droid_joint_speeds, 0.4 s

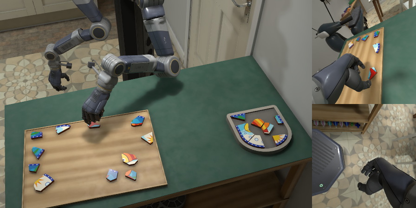R joints 87 -23 -22 79 -7 -57 -62, 171 -295 544, -56 0 -83, 83 0 -56, 32, tips 15 23 124, 21 70 125, 4 70 125, -12 70 122, -28 73 109. L joints 49 33 -57 102 28 -82 4, 515 201 881, -1 0 -100, -97 25 1, 27, tips 15 -18 125, 15 -76 125, 6 -43 74, -10 -40 66, -21 -39 60. Torso joints 570. Base. Camera 1218 882 1984, -59 -34 -74, -48 87 -2

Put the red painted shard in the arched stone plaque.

[0.00, 0.00, 0.00, 0.00, 0.00, 0.00, 0.00, 0.67, 0.000, 0.000, 0.000, 0.000, 0.000, 0.000, 0.000, 0.000, 0.000, 0.000, 0.000, 0.000, 0.000, 0.000, 0.000, -0.13, 0.06, 0.00, -0.08, 0.02, 0.04, 0.04, 0.72, 0.000, 0.000, 0.000, 0.000, 0.000, 0.000, 0.000, 0.000, 0.000, 0.000, 0.000, 0.000, 0.000, 0.000, 0.000, 0.000, 0.000, 0.000, 0.000]
